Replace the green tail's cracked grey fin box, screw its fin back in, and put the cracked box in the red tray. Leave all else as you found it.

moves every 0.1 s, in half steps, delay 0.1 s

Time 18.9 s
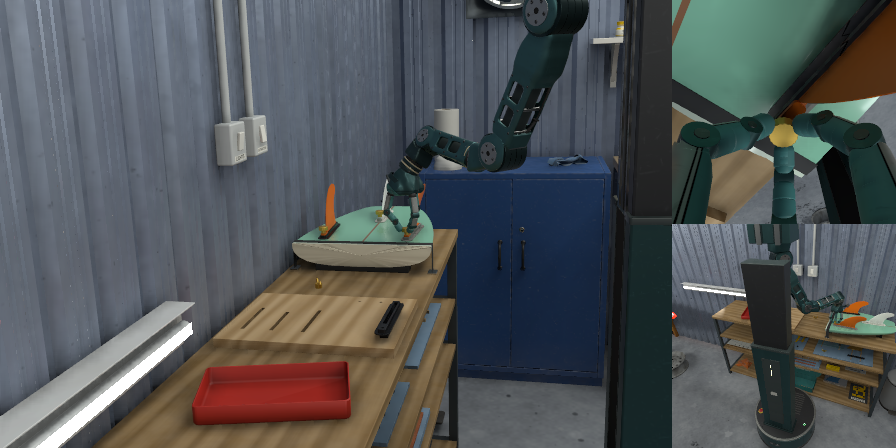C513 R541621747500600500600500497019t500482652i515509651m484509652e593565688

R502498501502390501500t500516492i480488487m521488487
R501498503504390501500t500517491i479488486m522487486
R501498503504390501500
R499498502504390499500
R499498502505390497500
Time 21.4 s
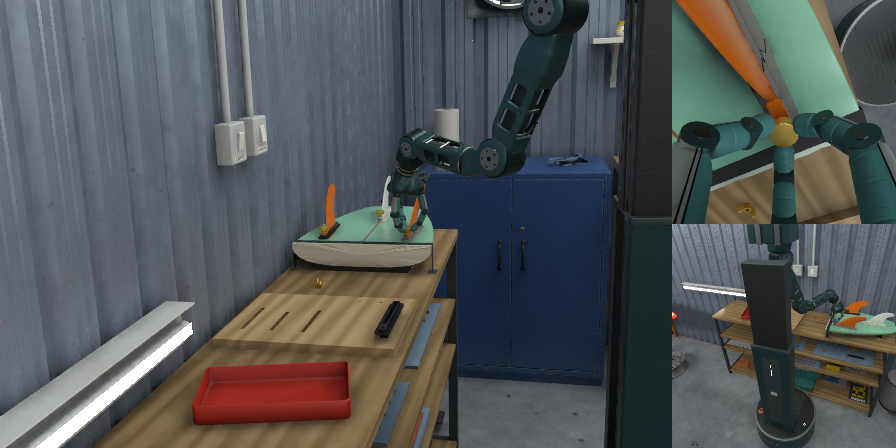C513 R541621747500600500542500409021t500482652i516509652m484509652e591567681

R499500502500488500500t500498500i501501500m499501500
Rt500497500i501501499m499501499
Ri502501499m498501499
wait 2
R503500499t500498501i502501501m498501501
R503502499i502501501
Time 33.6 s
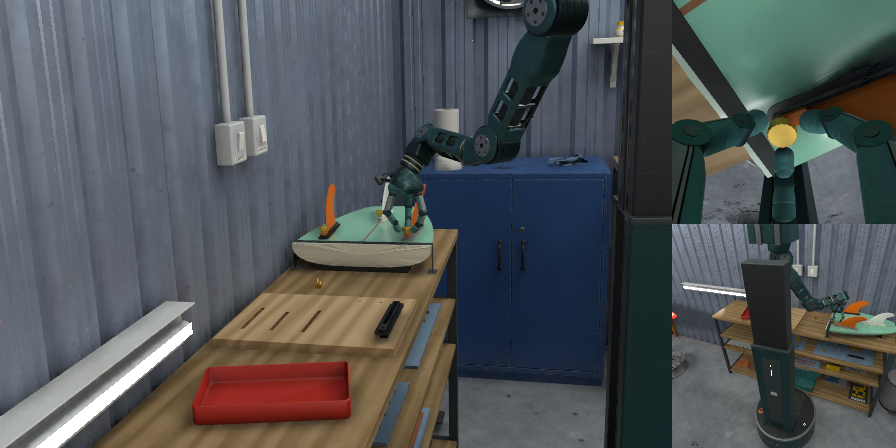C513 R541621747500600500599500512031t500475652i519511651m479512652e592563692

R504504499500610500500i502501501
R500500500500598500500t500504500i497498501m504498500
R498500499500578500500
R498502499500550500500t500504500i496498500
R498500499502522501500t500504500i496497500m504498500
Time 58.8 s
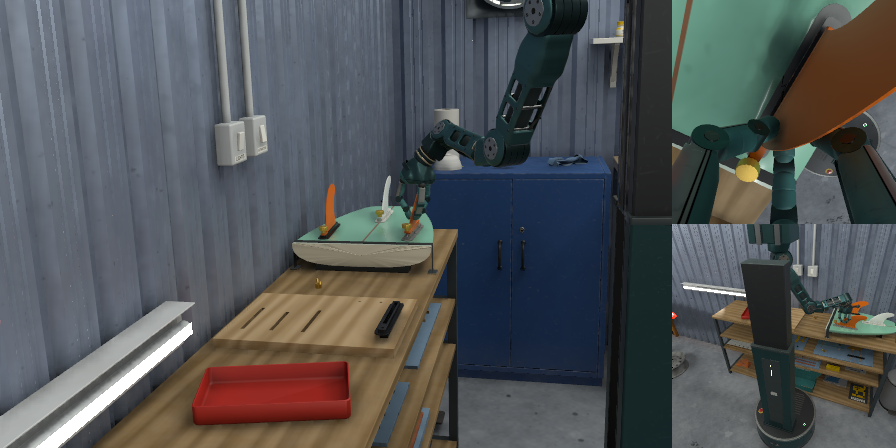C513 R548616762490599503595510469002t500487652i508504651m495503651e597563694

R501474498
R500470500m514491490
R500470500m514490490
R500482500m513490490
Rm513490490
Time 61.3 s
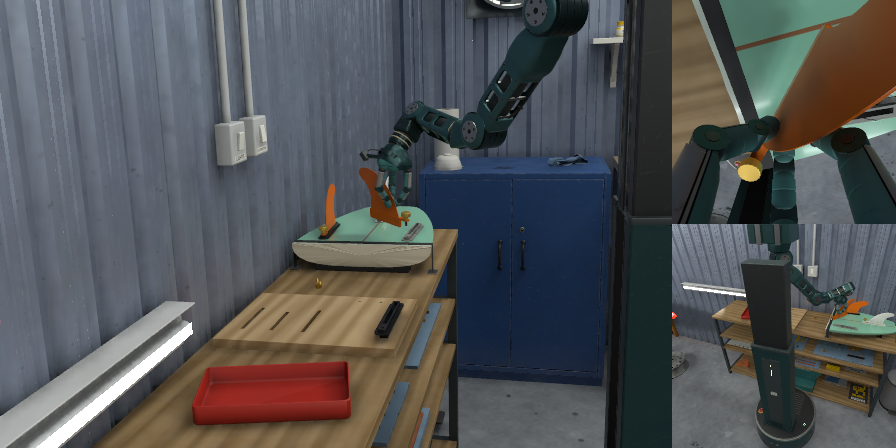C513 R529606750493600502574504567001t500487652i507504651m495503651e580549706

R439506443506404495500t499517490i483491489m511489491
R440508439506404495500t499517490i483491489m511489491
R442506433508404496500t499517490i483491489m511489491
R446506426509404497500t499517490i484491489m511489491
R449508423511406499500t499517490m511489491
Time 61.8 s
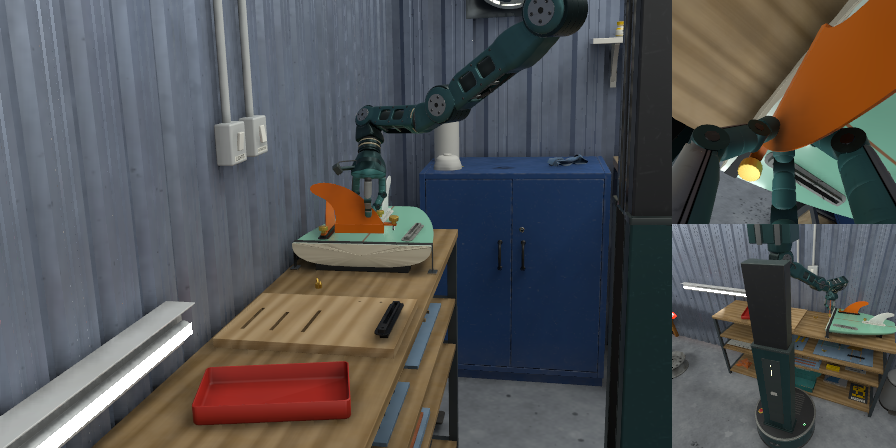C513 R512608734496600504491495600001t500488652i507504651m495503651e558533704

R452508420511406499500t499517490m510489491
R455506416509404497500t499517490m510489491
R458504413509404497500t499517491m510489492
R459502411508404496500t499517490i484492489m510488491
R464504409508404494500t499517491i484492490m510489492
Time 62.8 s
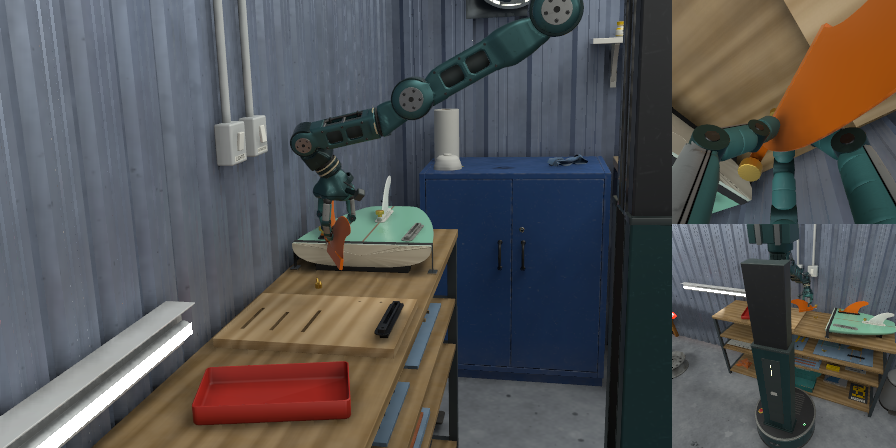C513 R489611686491599509407495464001t500488652i507504651m495503651e540532664

R477502409507404490500t499517490i484492490m511488491
R478502411507404490500t499517490i484492490m510488492
R479502414507404492500t499517490i484492490m509488492
R482504417507404492500t499517490i484492490m509488492
R484504419507406490500t499517490i484492490m510488492
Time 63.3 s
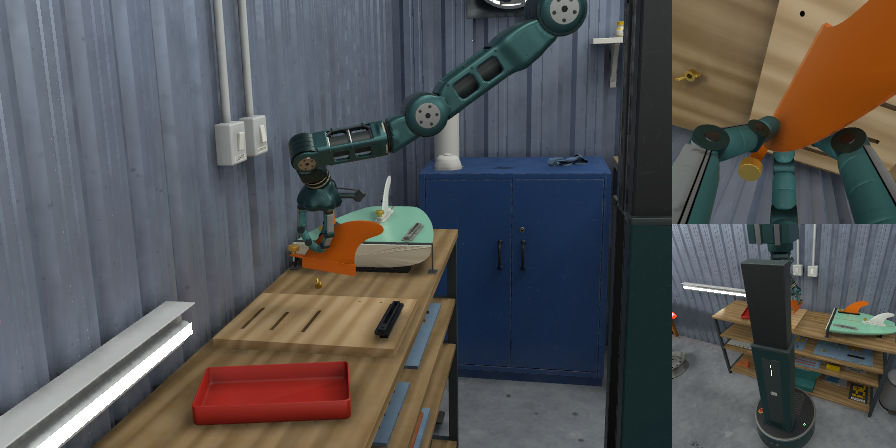C513 R483611662493599509473506404001t500488652i507504651m495503651e547541646

R485506422507406490500t498517490i484492490m510488492
R486508424507406490500t498517490i485492490m509488492
R488508431507408490500t498518490i485492490m509488492
R490510438507410490500t498518490i485493490m509488492
R492514445507416492500t498517490i485493490m509488492
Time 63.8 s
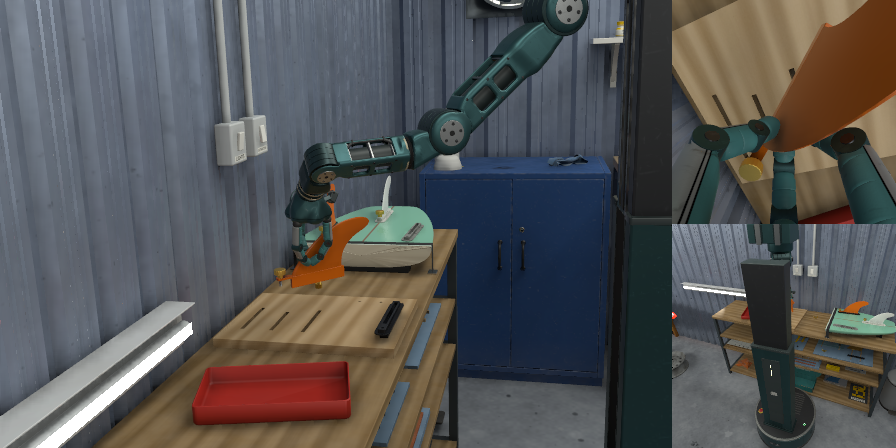C513 R478613641495599511558512420001t500488652i507504651m495503651e555548638

R492514451504426493500t498517490i485493490m509488492
R494518460504440495500t498517490i485493490m509488492
R495522469505452497500t498517490i485493490m509488492
R498526480503468497500t498517490i485493490m510488491
R499526491501486498500t498517490i485493491m510488492
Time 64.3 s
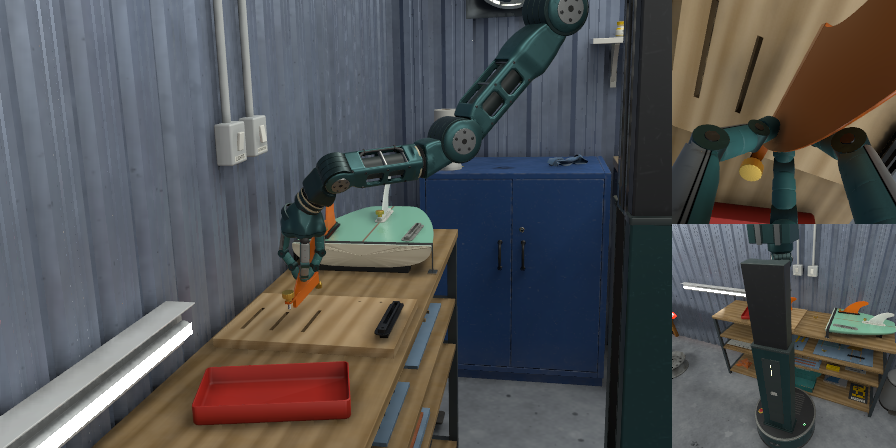C513 R476619630494599514594510467001t500488652i507504651m495503651e557550637

R498524499t498517490i485493490m509488492
R501522503t498517490i484493490m509488492
R502514501t498517490i484493490m509488492
R500510500t498517490i484493490m509488492
R498506499t498517490i484493490m509488492
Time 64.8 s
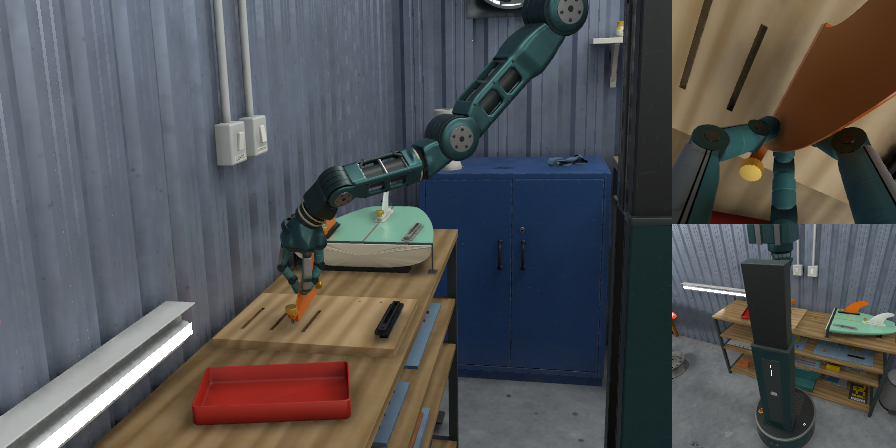C513 R476625629494599513595510470001t500488652i507504651m495503651e556548636

Rt498517490i484493490m509488492
Rt498517490i484493490m509488492
Rt498517490i484493490m509488492
Rt498517490i484493490m509488492
R506504500498500499500t498517490i484493490m509488492
R518512497496500501500t498517490i484493490m509488492
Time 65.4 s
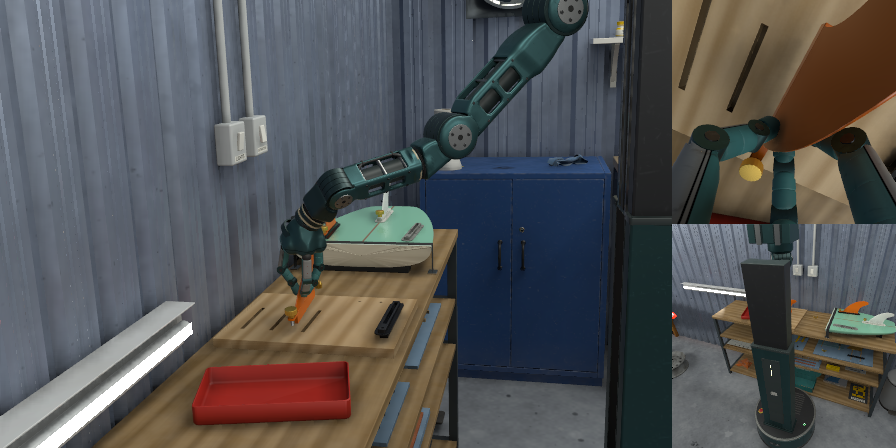C513 R476626629494599513595509470001t500488652i507504651m495503651e556549637

R520516498496500501500t498517490i484493490m509488492
R511512499t498517490i484493490m509488492
R502508501t498517490i484493490m509488492
R500508500t498517490i484493490m509488492
R500506500t498517490i484493490m509488492
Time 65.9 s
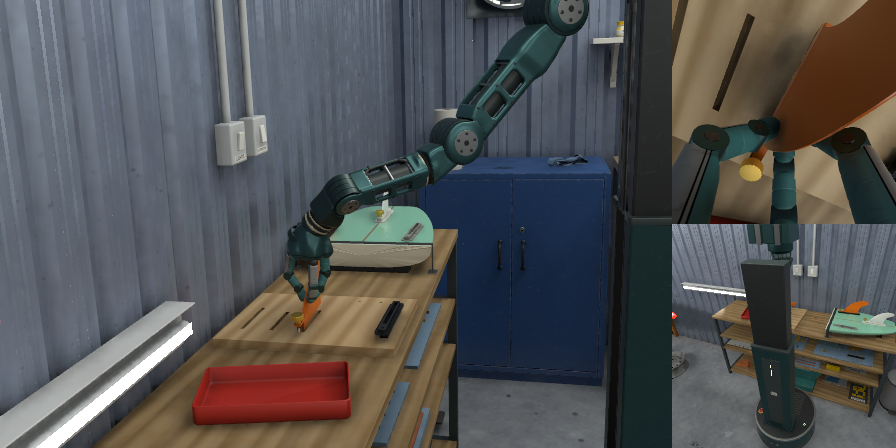C513 R479629629494599511595509470001t500488652i507504651m495503651e558551637

R501502498t498517490i484493490m509488492
R503500499t498517490i484493490m509488492
R504500499t498517490i484493490m509488492
R504502499t498517490i484494490m509488492
R503502499t498517490i484494490m509488492
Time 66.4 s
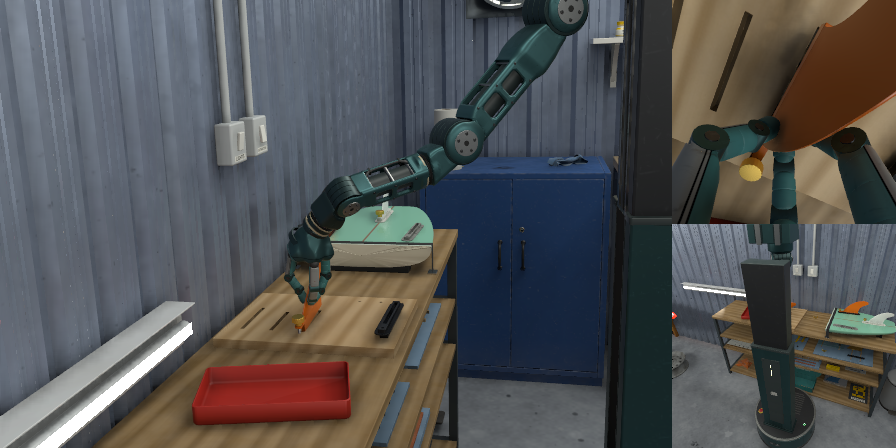C513 R480630629494599511595509470001t500488652i507504651m495503651e559551637

R500502500t498517490i484494490m510487491
R500504500498500499500t498517490i484494490m510487491
R498506499496500501500t498517490i484494490m510487491
R498504499494500500500t498517490i484494490m510488491
R499502502493500502500t498517490i484494490m509488492
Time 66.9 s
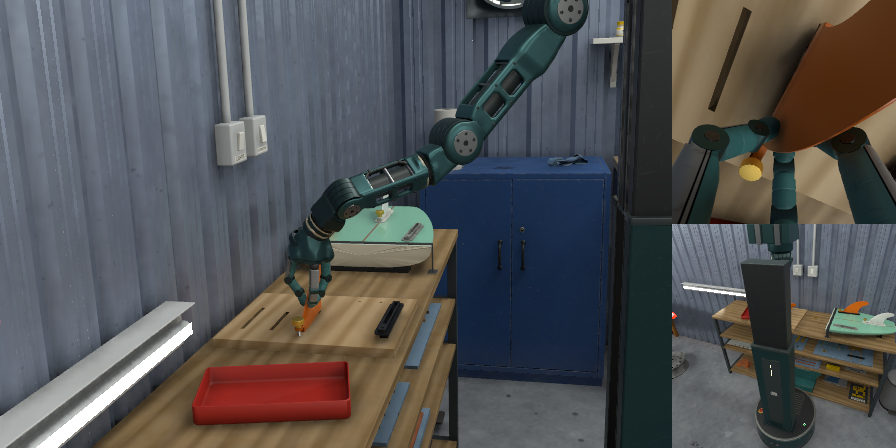C513 R479631628494599508595508470001t500488652i507504651m495503651e558551638

R501502504491500503500t498517490i484494490m509488492
R502504507491500501500t498517490i484494490m508488492
R502504507493500502500t498517490i484494490m509488492
R501504504495500503500t498517490i484494490m509488492
R501502503t498517490i484494490m509488492
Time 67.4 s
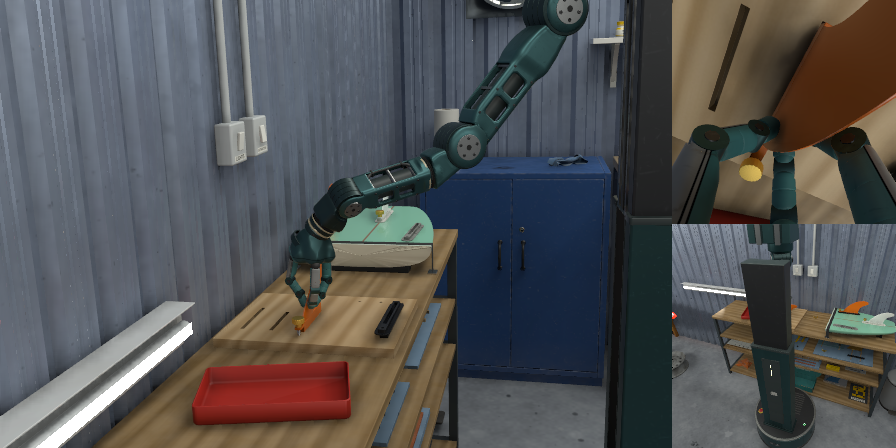C513 R480632630492600501595508469001t500488652i507504651m495503651e561554641

Rt498517491i484494491m509488492
Rt498517490i484494490m509488492
Rt498517490i484494490m509488491
R500500500t498517490i484494490m510487491
R500504500499500497500t498517491i484494491m509488492
R500506500t499509496i492497496m505494497
R500508500t500499500i499500500m500500501
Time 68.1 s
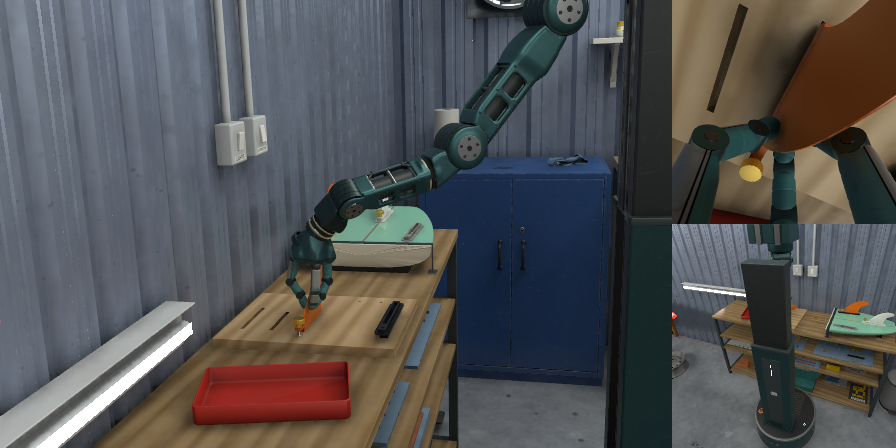C513 R480633630492600500595507469001t500488652i507504651m495503651e560554641

R502506501i501500500m499500500
R502504501t500499499i501501499m499501499
Rt500499499i502501499m498501499
Rt500498500i502501500m497502500
Rt500491500i509505501m488507501
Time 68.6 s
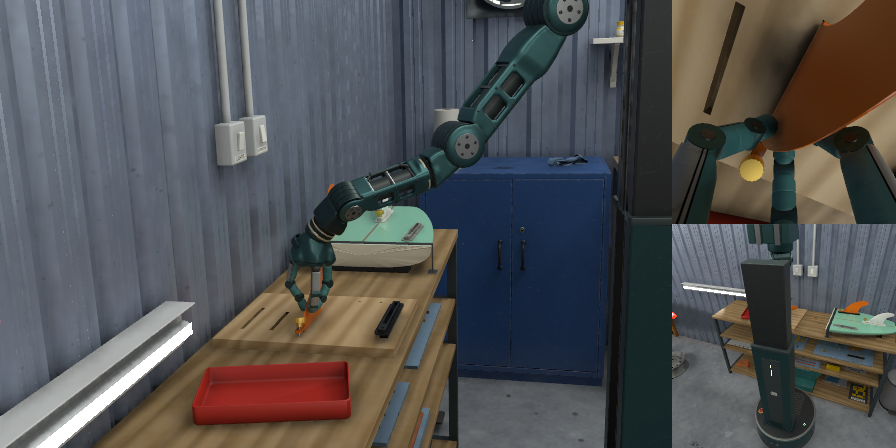C513 R480634630492600501595507469006t500485652i509505651m494504651e560553641

Rt500488500i512507501m486508501
Rt500492500i510506501
R500500500t500498500
hold
Rt500500501i502501500m498501500
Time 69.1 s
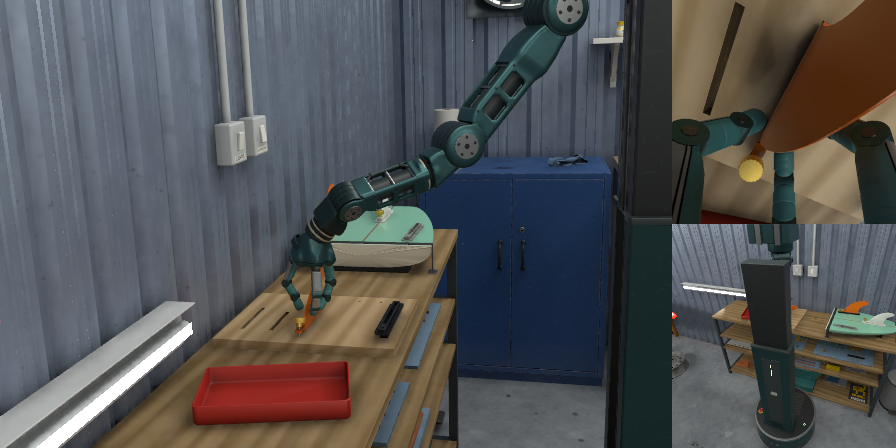C513 R480634630493600501595507469033t500475652i521512653m479512652e560553641

Rt500499500
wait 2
R500498500
R501494498
R501492496
R501488496
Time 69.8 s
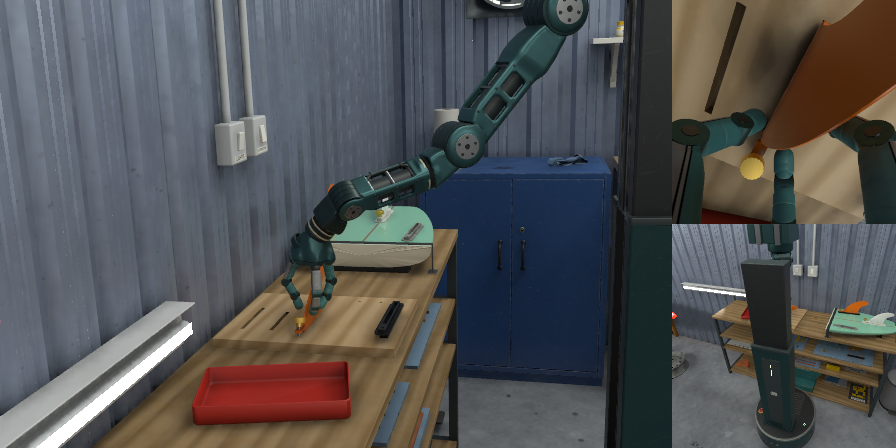C513 R480633629492600500595507469035t500474652i522513652m478513652e560554641

R502484494501500498500
R501478492
R502466488
R503456484
R507448490502502501500
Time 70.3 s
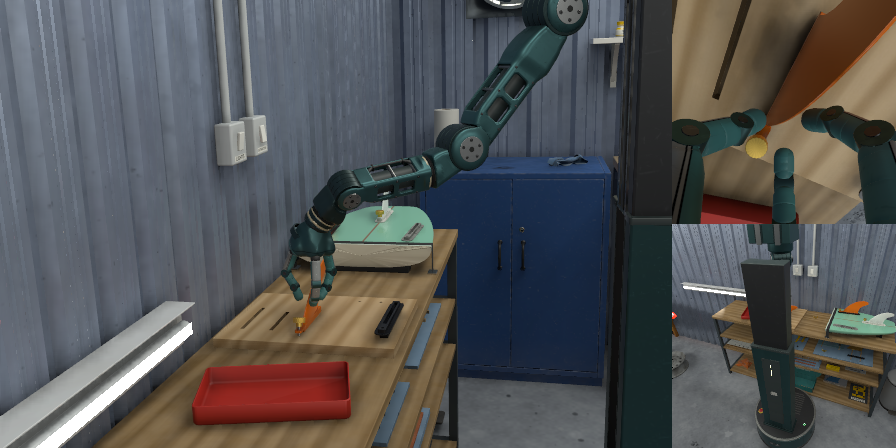C513 R480627627493600501595507469035t500474652i522513652m478513652e562555640

R514444502504504499500
R519444519507508498500
R526448536507514498500
R531454554509520499500
R536462570509524497500
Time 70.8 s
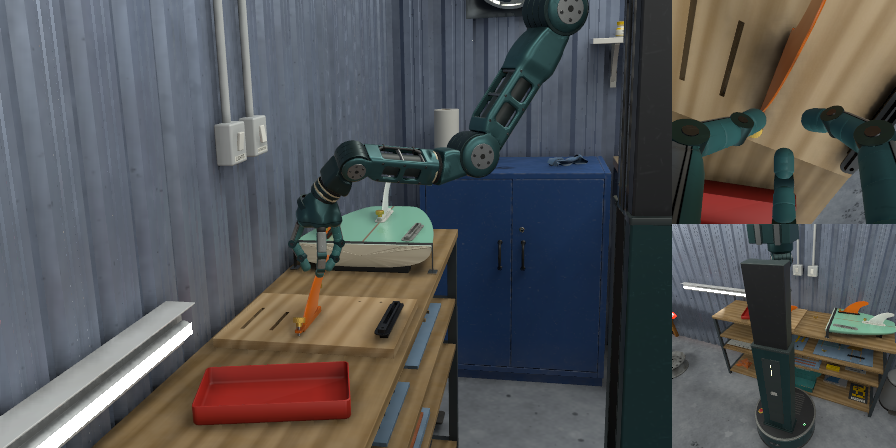C513 R485612632494600506592508461035t500474652i522513652m478513652e567559641

R540468584510526495500
R545476596511530497500
R546482605513534498500
R548488612513538500500
R548494614512540502500
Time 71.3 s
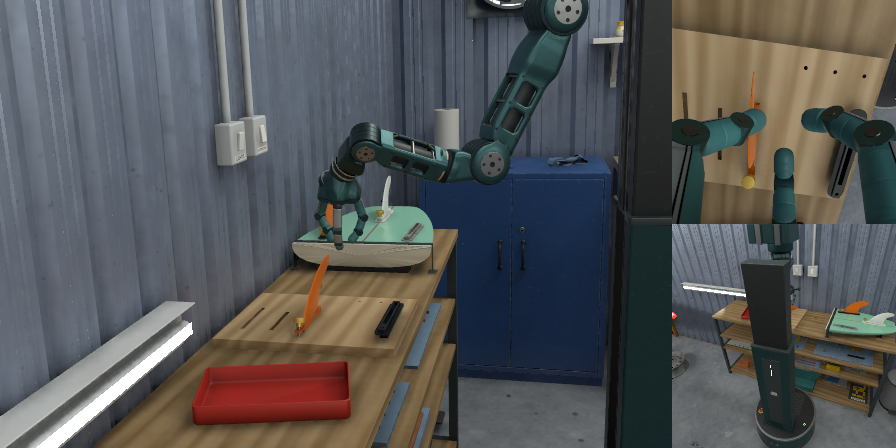C513 R498604657499599517577512438035t500474652i522513652m478513652e575564648

R547498616512542502500
R546500618514542502500
R548504618516542503500
R548508618515542505500
R547510616517542507500
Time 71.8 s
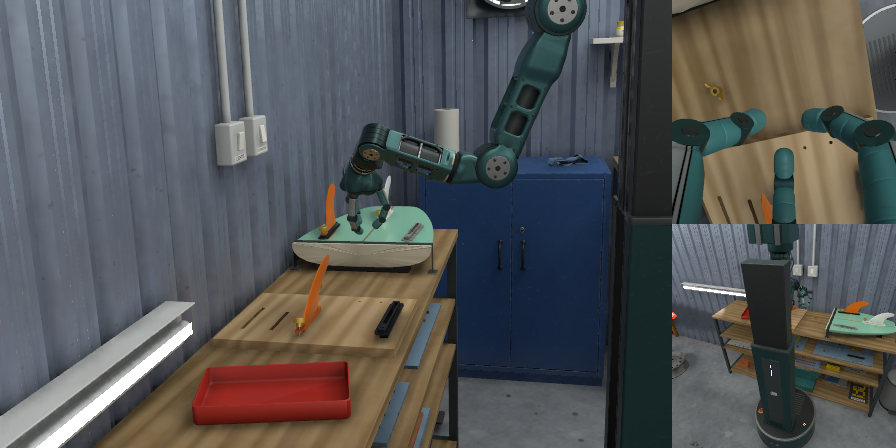C513 R514605693506596528543523413035t500474652i522513652m478513652e583568658

R547510616518540508500
R549514616517538507500
R549516616516538509500
R547518616518536510500
R546518613518532508500
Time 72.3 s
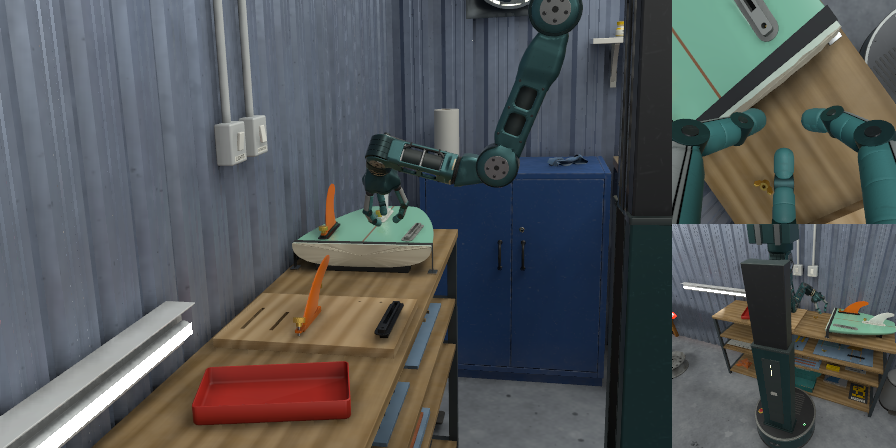C513 R528609725511591540507539408035t500474652i522513652m478513652e586569665

R546520613518530508500
R545522609518526508500
R543522602517522507500
R539524594515518507500
R536526585513514506500
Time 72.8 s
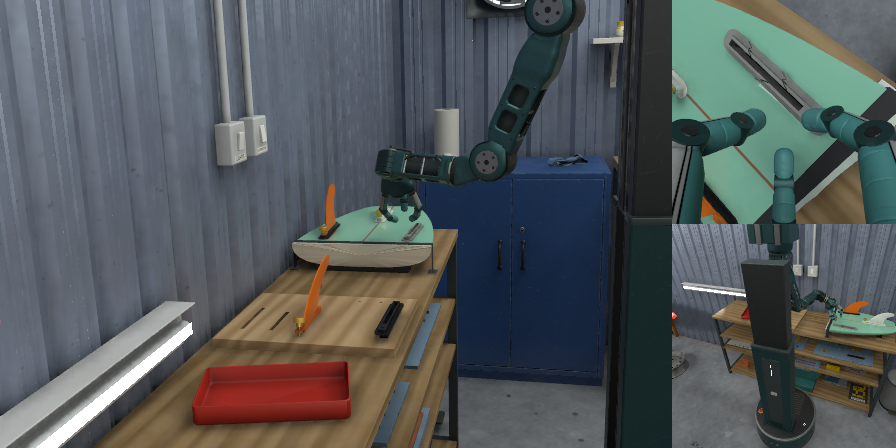C513 R541614752516586549484551416035t500474652i522513652m478513652e585567673

R530526570511512504500
R521526553510508503500
R512526533508504502500
R506526514
R501524503
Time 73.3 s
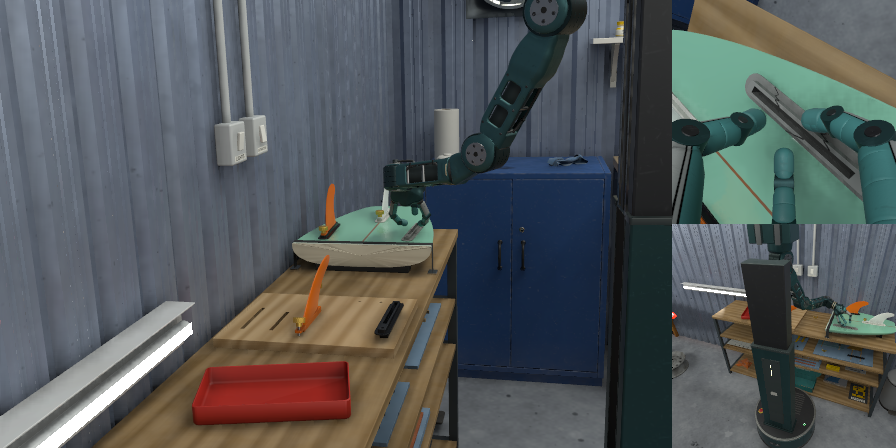C513 R548622767517582555475558422035t500474652i522513652m478513652e581563682

R501518498
R499514497t500505500i496497500m504498500
R498510499
R500506500t500505500
R500502500t500504500i496498500m504498500
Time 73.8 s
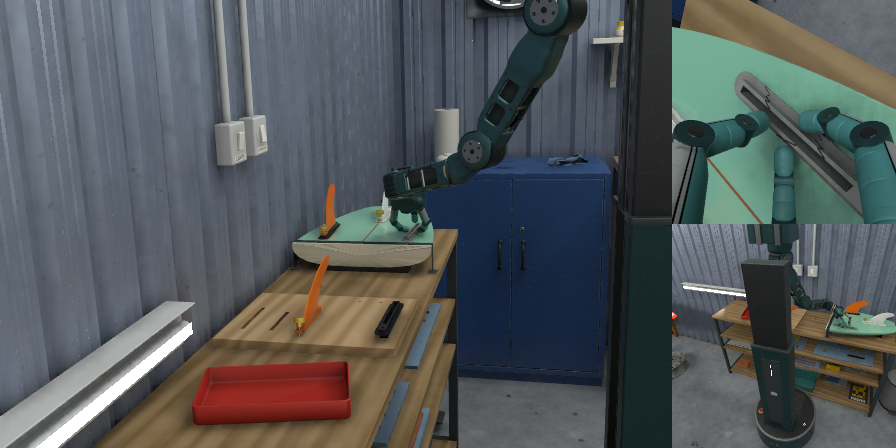C513 R548625767517582555475558422028t500479652i520511653m480511652e580562683

Rt500502499i496498498m503498499
Rt500505498i491495496m508495496
Rt500508496i486492493m513492493
Ri485492492
Rm514492493
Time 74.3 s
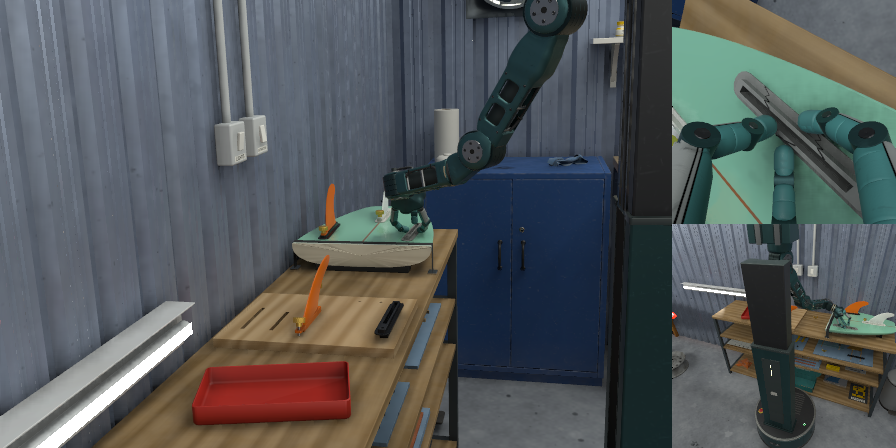C513 R548625767517582555475558422023t500487649i519511653m480511653e580562683

R500498500
R500492500
R500486500
R500480500
R500474500
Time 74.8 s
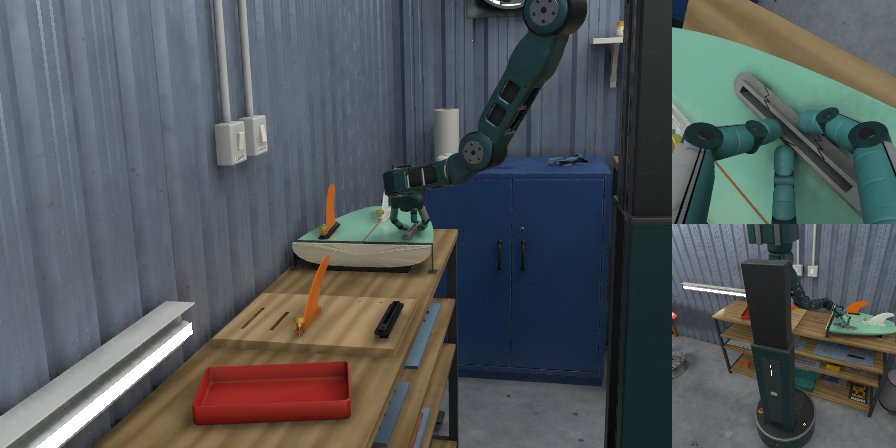C513 R548623767517582555475558422022t500488648i519511653m480511653e581563682

R498472499
R489476501500496500500
R478482503500492500500
R469488505500490500500
R458494506500488500500
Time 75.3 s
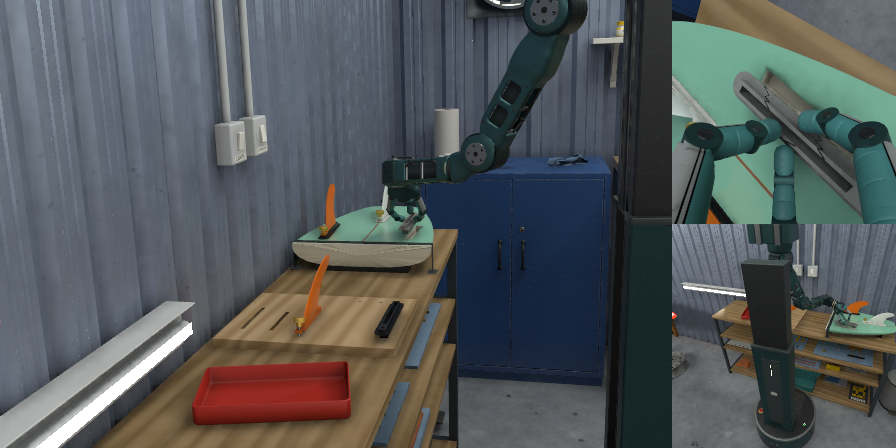C513 R543617768515582556479558421022t500488648i519511653m480511653e581563682

R449498507500484500500
R447500508500482500500
R449502507499484502500
R454502506499484502500
R460506506500486500500
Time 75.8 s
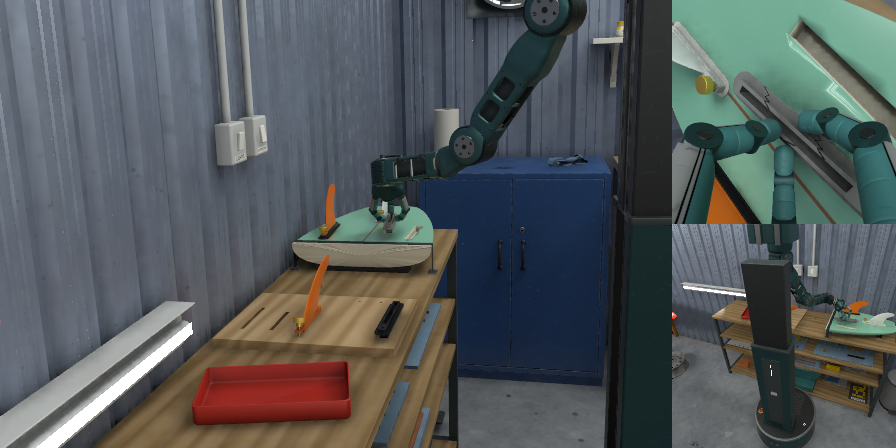C513 R531617770507582557490557419022t500488648i519511653m480511653e576559685

R467510504500490500500
R479512502500492500500
R491514501
R497512501
R500508500
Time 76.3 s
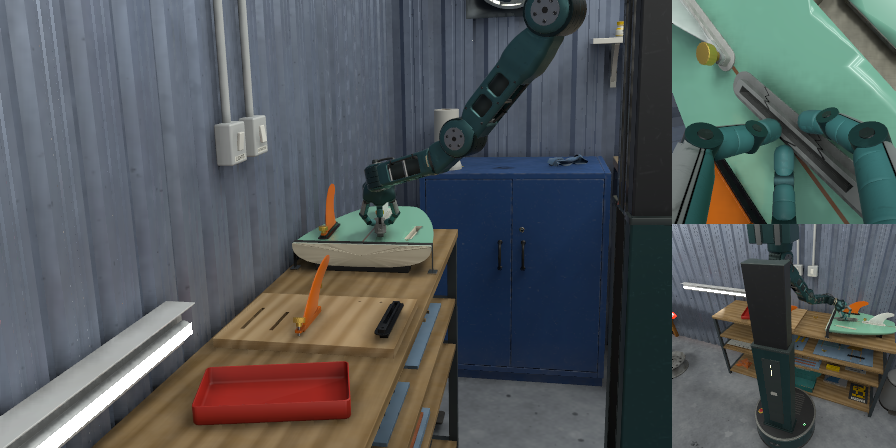C513 R524621771503582557496557418022t500488648i519511653m480511653e570555688

R500504500t500499500i487493493m512493493
Rt500493502i494496496m506496496
Rt500487504i501501499m499500499
Rt500486504i504502500m497502500
Ri504502500
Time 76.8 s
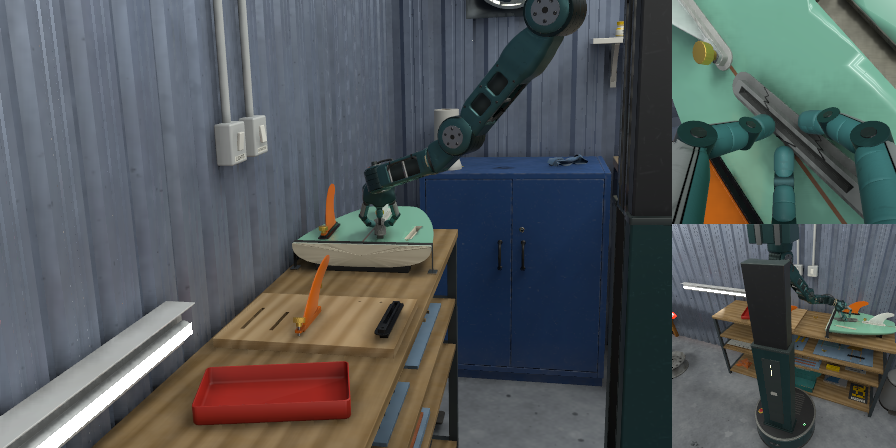C513 R524621771503582557496557418030t500477652i520512652m480512652e569554688

Rt500496501m497502501
hold
hold
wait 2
R500492500
R500486500
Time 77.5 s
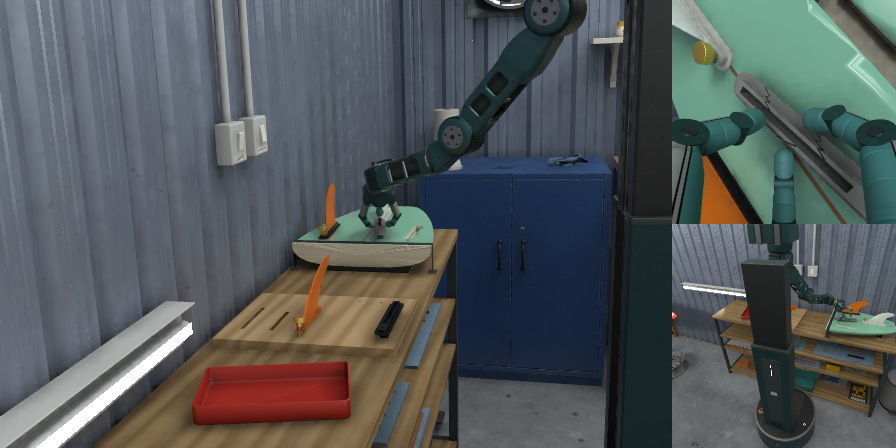C513 R524621771503582557496557418037t500473653i523513652m477513653e570555688

R500478500
R499472496
R498472474501496498500
R497474449502492494500
R496478425501488490500
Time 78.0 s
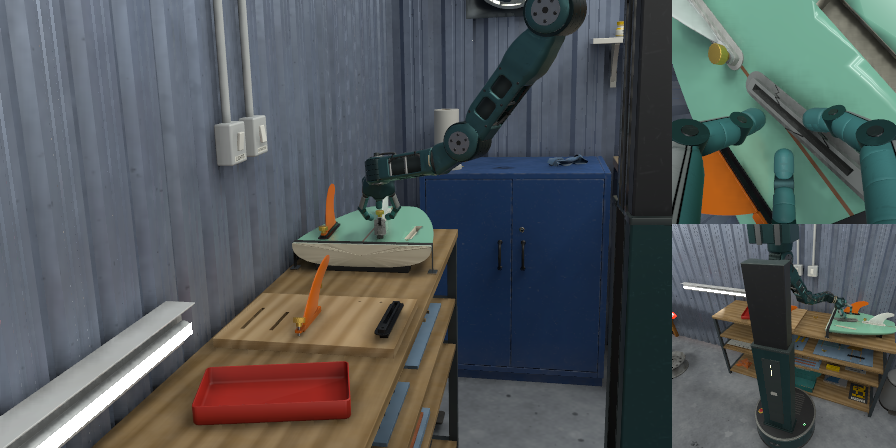C513 R524614767503582557499557418037t500473653i523513652m477513653e575560682

R494482406500484485500
R497488392500478481500
R497494384498474479500
R497500377497470476500
R498506374496466472500
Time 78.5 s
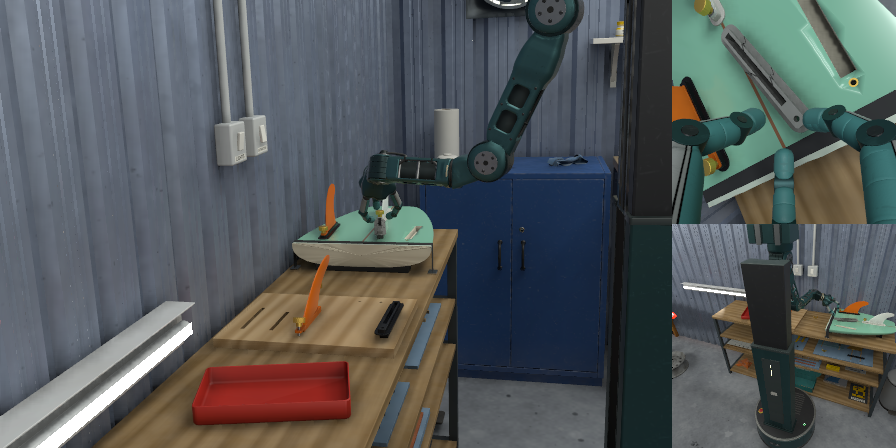C513 R522611739504582558524555420038t500473653i523514652m477513653e586569666

R499510372496462467500
R499512372494458467500
R499514372494456465500
R500516370494454465500
R500518370494452465500
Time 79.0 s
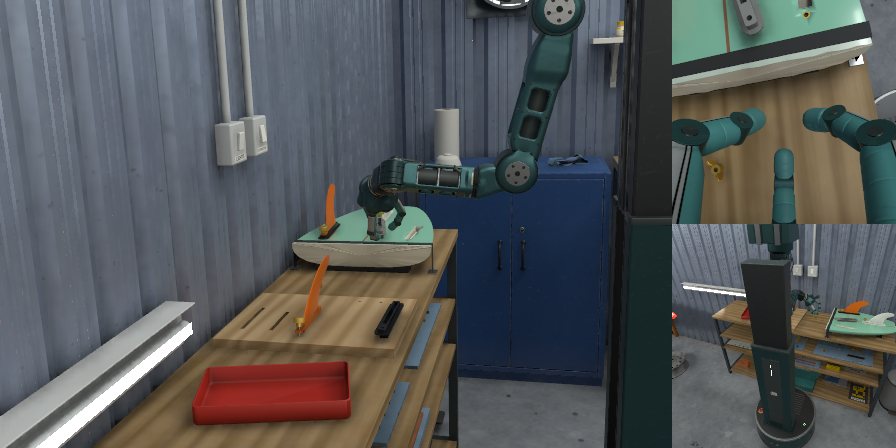C513 R522613703508582557567538437038t500473653i523514652m477513653e596572656

R499518372495452463500
R501520370495454463500
R501520370493454464500
R501520372493454464500
R499520372492456466500
